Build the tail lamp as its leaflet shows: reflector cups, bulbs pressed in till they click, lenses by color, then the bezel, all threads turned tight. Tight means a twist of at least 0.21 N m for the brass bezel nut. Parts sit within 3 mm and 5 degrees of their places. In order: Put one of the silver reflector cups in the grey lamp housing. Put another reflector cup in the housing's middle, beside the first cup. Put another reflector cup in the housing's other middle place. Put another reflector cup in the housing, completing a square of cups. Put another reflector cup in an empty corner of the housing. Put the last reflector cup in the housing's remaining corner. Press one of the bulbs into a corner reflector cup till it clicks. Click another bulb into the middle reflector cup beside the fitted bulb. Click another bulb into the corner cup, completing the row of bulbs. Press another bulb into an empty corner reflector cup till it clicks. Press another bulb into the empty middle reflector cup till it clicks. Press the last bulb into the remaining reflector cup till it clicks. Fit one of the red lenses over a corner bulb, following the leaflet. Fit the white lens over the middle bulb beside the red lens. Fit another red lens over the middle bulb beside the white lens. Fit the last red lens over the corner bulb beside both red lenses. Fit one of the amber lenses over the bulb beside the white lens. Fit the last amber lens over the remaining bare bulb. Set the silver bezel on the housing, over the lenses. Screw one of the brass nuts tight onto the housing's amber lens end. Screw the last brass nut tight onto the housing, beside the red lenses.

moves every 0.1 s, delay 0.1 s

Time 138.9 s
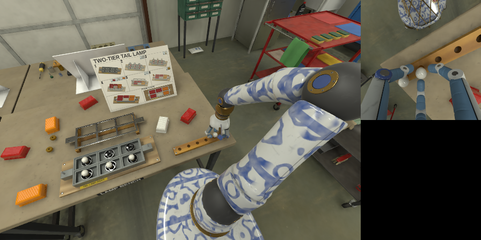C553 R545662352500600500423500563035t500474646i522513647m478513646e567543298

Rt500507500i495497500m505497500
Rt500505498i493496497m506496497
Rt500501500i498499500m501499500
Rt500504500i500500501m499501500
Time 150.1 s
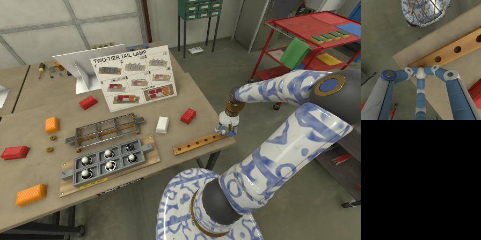C553 R557662357500600500422500563018t500483646i515508646m485508646e572546298

hold
hold
R500488500
R499475500
R492462498e485485479
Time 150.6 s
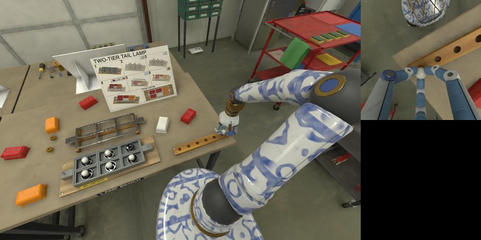C553 R556661357500600500422500563017t500484645i514508646m485508645e571545296

R482458496e478482478
R462466493e471482484
R444479490e468484494
R434491489e469488501
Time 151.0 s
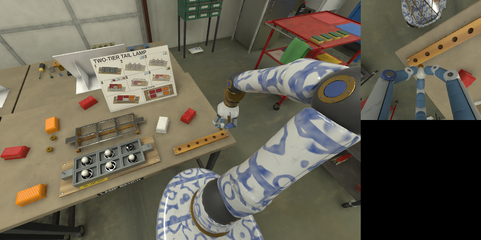C553 R549645356500600501422500563017t500484645i514508646m485508645e562538289

R433497488e472492506
R433500487e475496509
R433501488e479498513
R431501488e480501517
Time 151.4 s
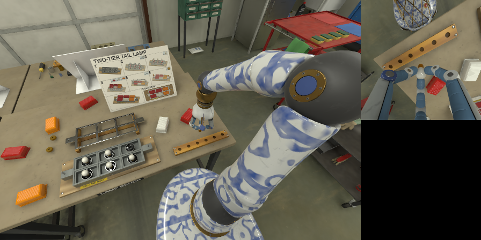C553 R521643351501600500422500563017t500484645i514508646m485508645e549534290

R431500488e481503521
R431500488e481505525
R432500488e479508529
R432500488e476510531
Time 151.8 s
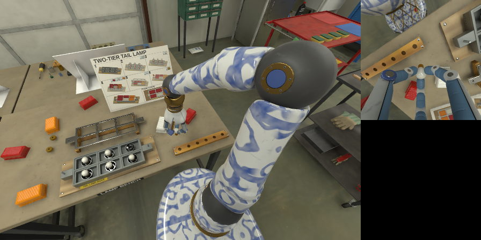C553 R493643346501600500422500563017t500484645i514508646m485508645e540535298

R432500488e472513531
R434501488e468515530
R438503489e466516527
R444506489e465517524
